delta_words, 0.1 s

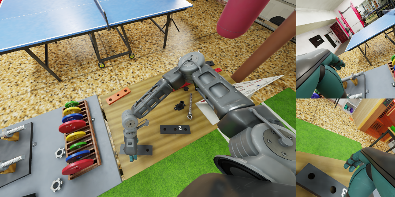R -73 680 64, 0 100 0, -3 0 -100, 77, tips 15 1 124, 24 93 126, 6 93 126, -10 40 66. L -481 393 -69, -27 92 28, 65 39 -65, 96, tips 15 12 123, 21 -106 124, 4 -106 125, -13 -107 122. Base. Head -45 60. Camera 759, 0 87 50, 100 0 0

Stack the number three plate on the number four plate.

R left 1 down 5 tipaway 0 close 3t500504501m500499500r500500500 L right 0 B500500500 E500500
